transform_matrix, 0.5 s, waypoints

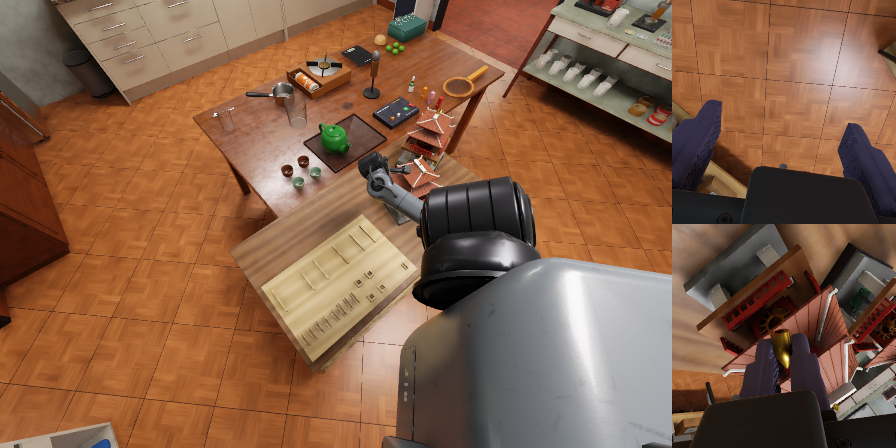R 95 -718 1041, -33 -47 -82, 31 -87 38, 14. L 321 480 1068, 0 0 -100, 0 -100 0, 94. Base. Head -80 60. Camera 172 -65 1812, 9 -49 -87, -98 -18 0
right matrix: 0.893 0.306 -0.331 0.095 0.123 -0.872 -0.474 -0.718 -0.433 0.382 -0.816 1.041; gripper: 0.014
left matrix: 1.000 0.000 0.000 0.321 0.000 -1.000 -0.001 0.480 0.000 0.001 -1.000 1.068; gripper: 0.094
base: 0.000 0.000 0.000
head: -1.390 1.049

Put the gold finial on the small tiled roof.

right matrix: 0.517 0.686 -0.511 0.040 0.287 -0.702 -0.652 -0.756 -0.806 0.190 -0.560 1.086; gripper: 0.000
left matrix: 1.000 0.000 0.000 0.321 0.000 -1.000 0.000 0.480 0.000 0.000 -1.000 1.068
head: -1.388 1.050
